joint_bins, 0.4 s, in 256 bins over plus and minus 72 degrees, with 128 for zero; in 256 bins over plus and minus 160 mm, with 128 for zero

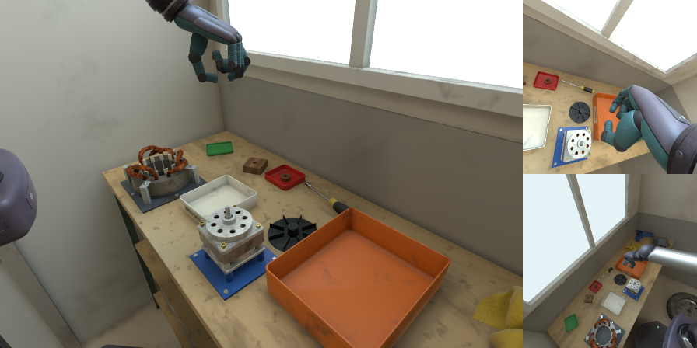R joints 58 8 41 106 -19 32 21, 510 -167 1225, 1 0 -100, 89 -46 1, 8, tips 17 31 106, 18 63 108, 7 44 74, -10 40 66, -22 39 60. Torso joints 799. Base. Camera 221 -652 1360, 51 69 -51, 78 -62 -5

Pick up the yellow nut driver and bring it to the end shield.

120 140 120 109 129 134 125 20 128 128 128 128 128 128 128 128 128 128 128 128 128 128 128 128 128 128 128
